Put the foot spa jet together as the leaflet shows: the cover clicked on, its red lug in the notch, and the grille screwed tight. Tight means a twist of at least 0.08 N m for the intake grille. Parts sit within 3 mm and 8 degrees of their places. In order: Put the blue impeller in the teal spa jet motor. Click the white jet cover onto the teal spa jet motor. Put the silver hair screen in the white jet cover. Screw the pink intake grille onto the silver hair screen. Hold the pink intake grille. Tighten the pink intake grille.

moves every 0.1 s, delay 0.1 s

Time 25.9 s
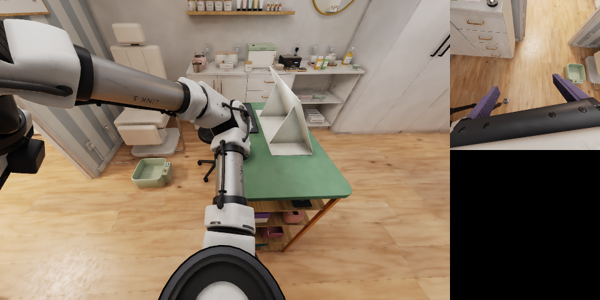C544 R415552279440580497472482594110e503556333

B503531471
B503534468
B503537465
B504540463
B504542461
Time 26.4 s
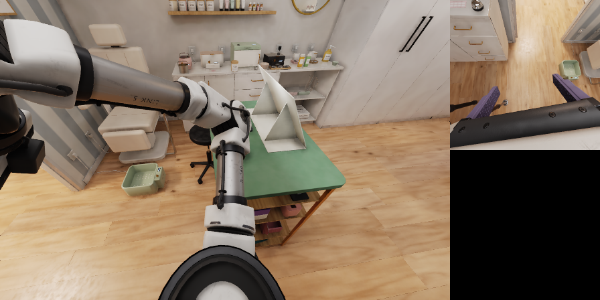C544 R415552279440580497472482594110e503556333

B504544459
B504545457
B505546456
B505546456
B505546456
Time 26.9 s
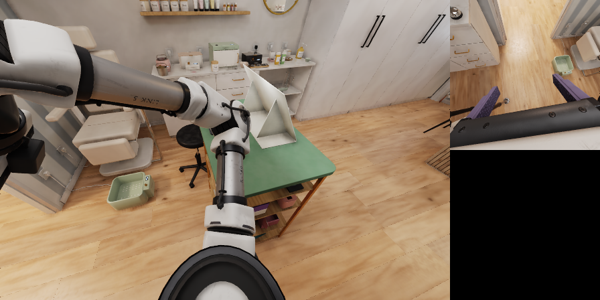C544 R415552279440580497471482594110e503556333

B504546457
B504546457
B504545458
B504543460
B504540462
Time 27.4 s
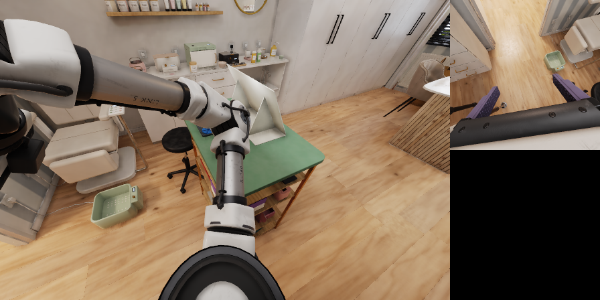C544 R415552279440580497471482594110e503556333

B504538464
B503535466
B502532470
B502529473
B502525477
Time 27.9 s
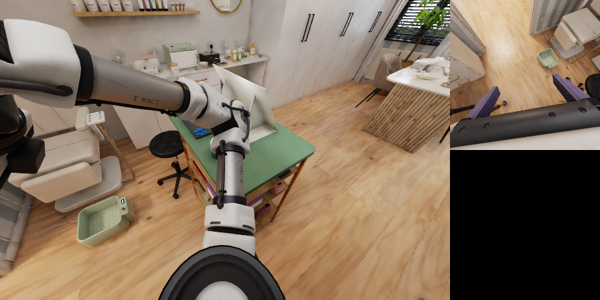C544 R415552279440580497471482594110e503556333

B502521480
B501517484
B501513488
B501508492
hold
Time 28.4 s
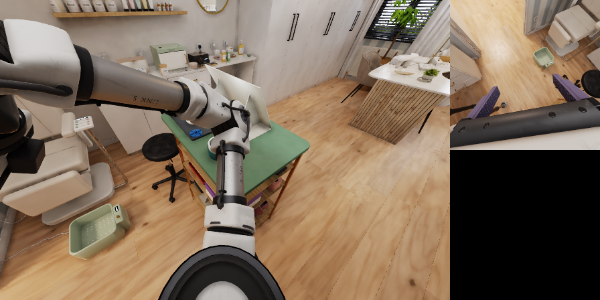C544 R415552279440580497471482594110e503556333

B500502499
B501504499
B503508497
B505512496
B506515495
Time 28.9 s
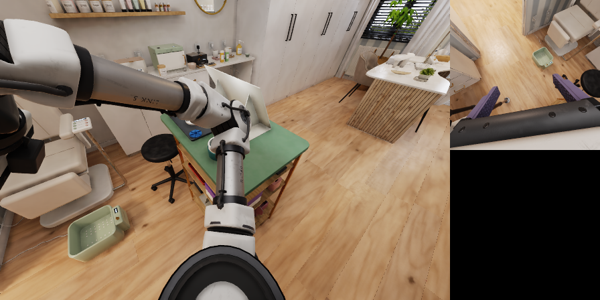C544 R415552279440580497472482594110e503556333

B507519493
B509522492
B510525491
B512527490
B513530489
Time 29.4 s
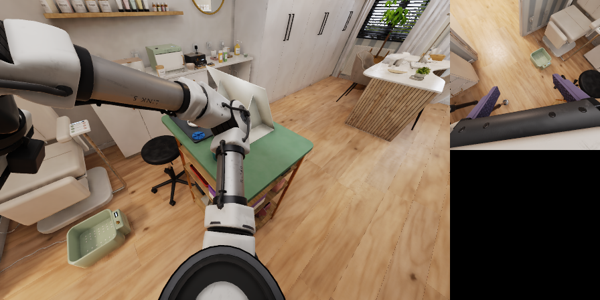C544 R415552279440580497472482594110e503556333

B514533488
B514536487
B515538486
B516540485
B517542485
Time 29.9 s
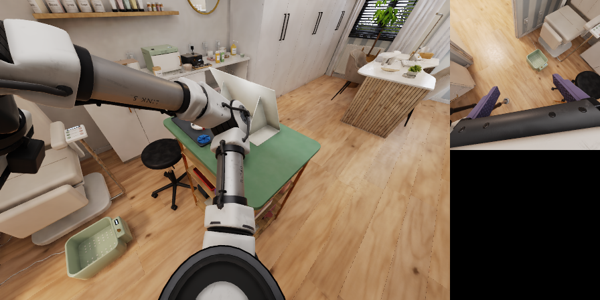C544 R415552279440580497471482594110e503556333

B518543485
B519545484
B519546483
B519547483
B520547483
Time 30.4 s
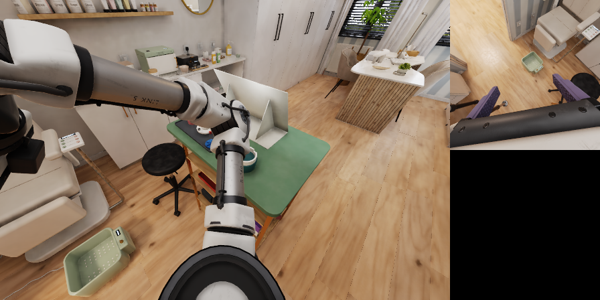C544 R415552279440580497472482594110e503556333

B520547483
B520547483
B519547483
B519547483
B519547483
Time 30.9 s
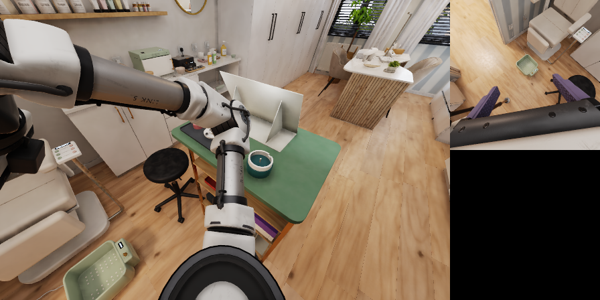C544 R415552279440580497471482594110e503556333

B519546483
B519544484
B518542485
B517540485
B516539486
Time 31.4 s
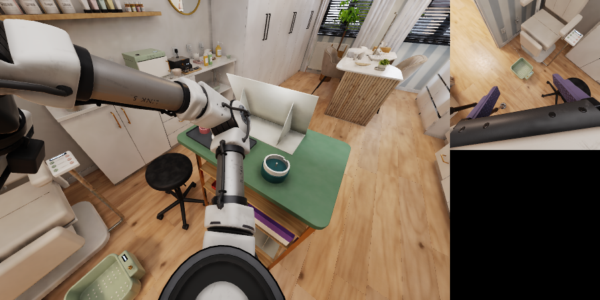C544 R415552279440580497471482594110e503556333

B515537487
B514534488
B513531488
B512529489
B510526490
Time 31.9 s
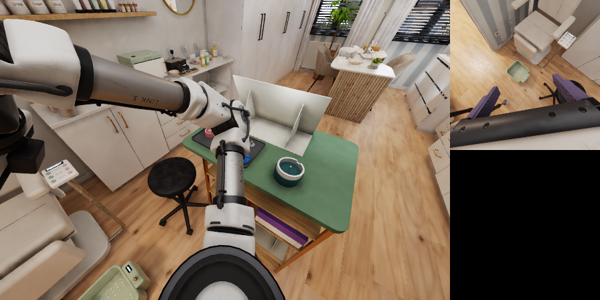C544 R415552279440580497471482594110e503556333

B509523492
B508520493
B507517494
B505513495
B504509497
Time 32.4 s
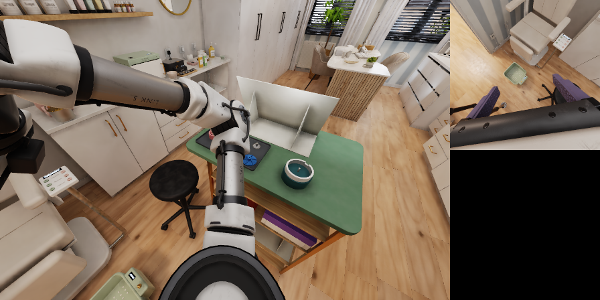C544 R415552279440580497471482594110e503556333

B502506498
hold
hold
hold
hold
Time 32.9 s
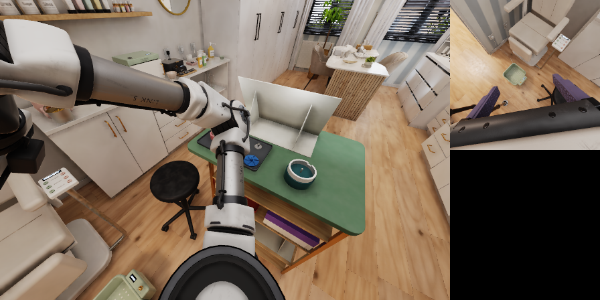C544 R415552279440580497471482594110e503556333

hold
hold
hold
R514506510497507497483
R528513521494514495465
R542519531492520493500
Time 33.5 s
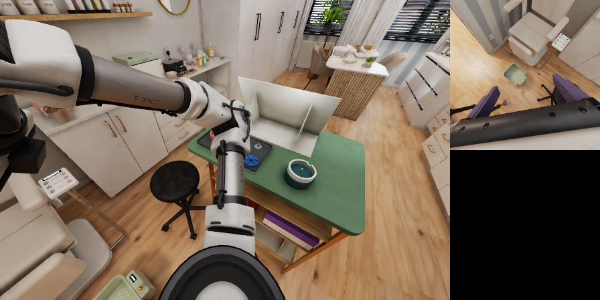C544 R417553280441581498474484595110e505556333

R548522535491523491460e555513492
R551523537491526491460e566507483
R551523538492527491460e571502475
R552523538493527492463e569501468
R552523537493527493500e566500461
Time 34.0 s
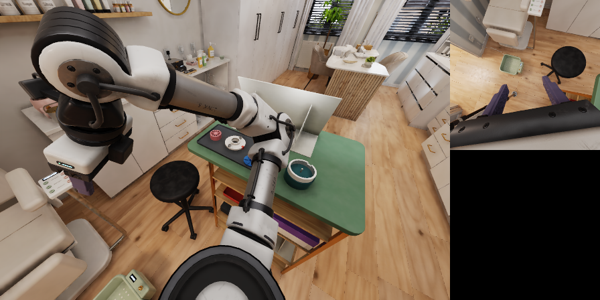C544 R440564297454588507514499599063e535561327

R552523537494528493500e559502460
R552523538496528494500e553497454
R551523538497528494500e546498455
R552522538498528495500e538502458
R552521538499529495500e533496456
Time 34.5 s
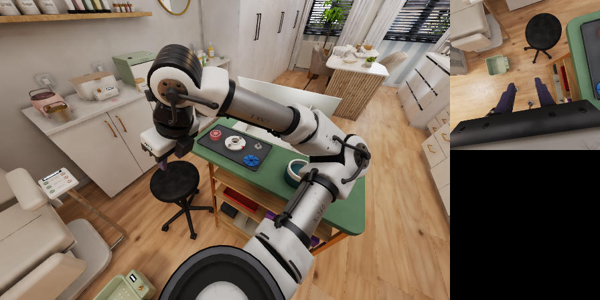C544 R467576317470594517559505580040e565562306

R552522538500529496500e529491454
R552522537501529497500e523496460
R552521537502529498500e518505469
R552521538503529498500
R552521539504528498500
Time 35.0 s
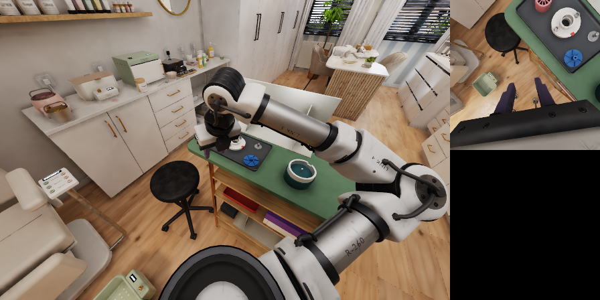C544 R493587336487595527591501541040e579562286

R552521538505528499500
R551521538506528500500
R548520536506527500500
R542519532506524500500
R530517523505516500500
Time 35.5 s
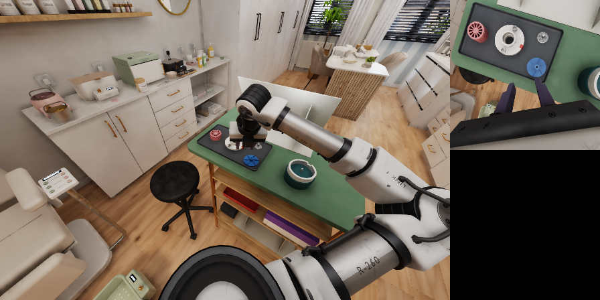C544 R519598355504593536600499492040e583566276

R517514514504509500500
R506509507
R501505502
R499502500
R499501500
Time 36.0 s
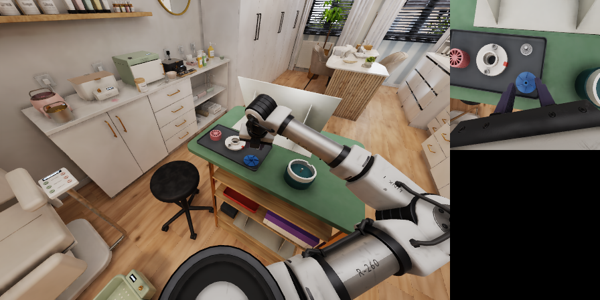C544 R528605362510591539597500476040e584569275

hold
hold
hold
R499509501
R499519502
R499527502
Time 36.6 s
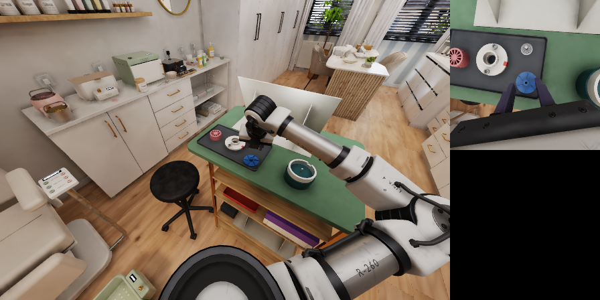C544 R528606362510591540597500476040e584570275

R499528502500501500488
R499527501
R499523501
R500515500
R500507500
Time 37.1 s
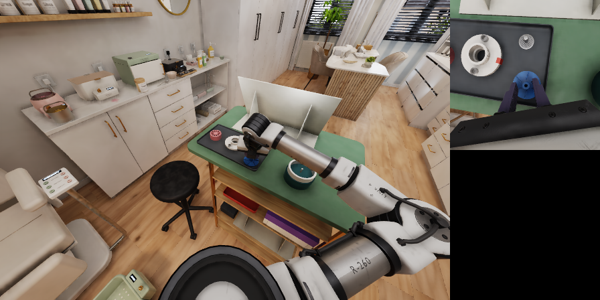C544 R527620363510591539597500476028e585576275

R500503500e501506499
hold
hold
R500500500
hold
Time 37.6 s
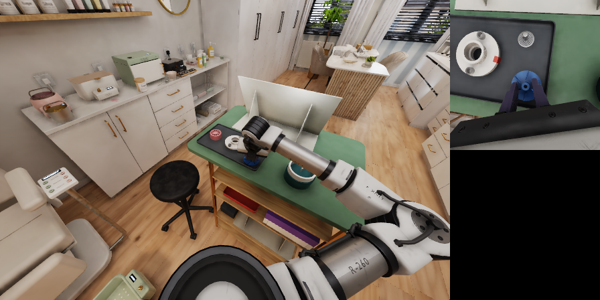C544 R527621363510591540597500476028e585578275

hold
R500500500500500500472
hold
hold
hold
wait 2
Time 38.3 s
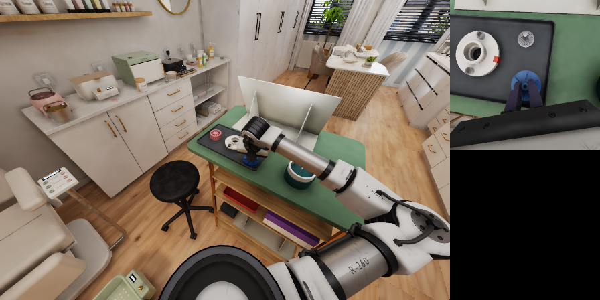C544 R527621363510591540597500476015e585577275

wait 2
R500489499
R503477498
R512467493499503501500
R523465487499507501500
R536465480499511500500
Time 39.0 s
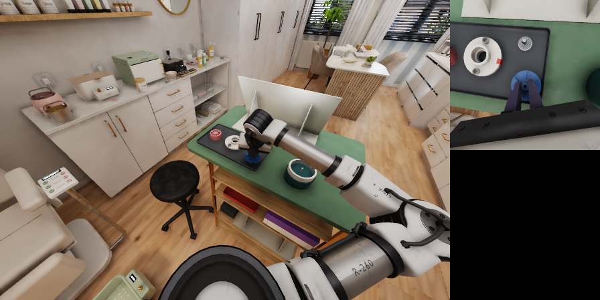C544 R529613361510591539597500474015e585574274

R546469475499513500500
R553476471499515500500
R555484469500515500500
R555494469500515499500
R552501471500514499500
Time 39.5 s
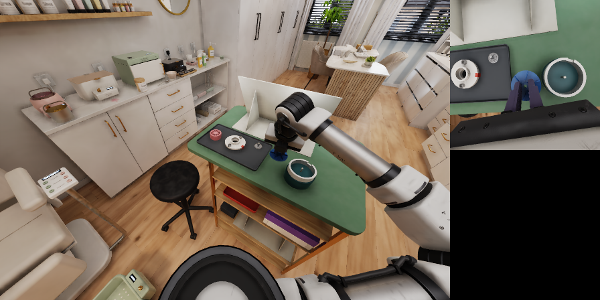C544 R552599349518592535588501453015e588568254

R541507478500511499500
R526508486500507500500
R512507493
R504505498
R500503500500500499500
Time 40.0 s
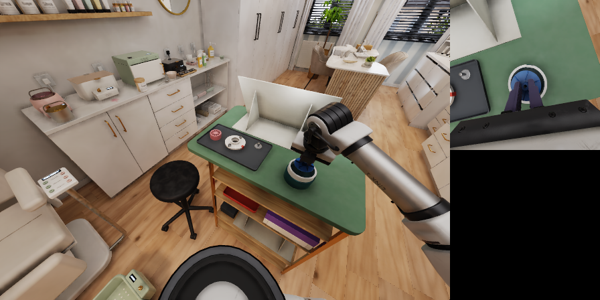C544 R570602339524592532579500439015e589571239

hold
R500501500
hold
hold
hold
